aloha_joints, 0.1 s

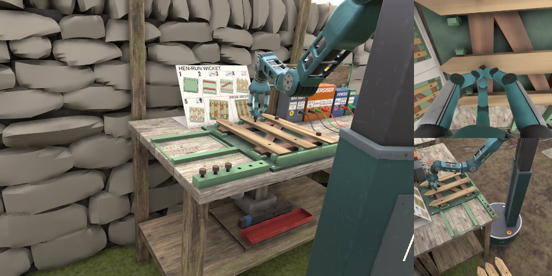R joints -8 36 70 -12 -68 -162, 636 58 79, 0 0 -100, -99 15 0, 0, tips 0 -7 153, 8 4 154, -8 4 154. Torso joints 701. Base. Camera -528 431 388, 93 -13 -35, -11 -99 6
[-0.141, 0.633, 1.224, -0.204, -1.186, -2.834, 0.00, 0.000, -0.007, 0.153, 0.008, 0.004, 0.154, -0.008, 0.004, 0.154, 0.701, 0.000, 0.000, 0.000]

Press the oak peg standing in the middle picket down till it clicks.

[-0.141, 0.632, 1.168, -0.209, -1.135, -2.822, 0.00, 0.000, -0.002, 0.151, 0.002, 0.001, 0.150, -0.002, 0.001, 0.150, 0.701, 0.000, 0.000, 0.000]
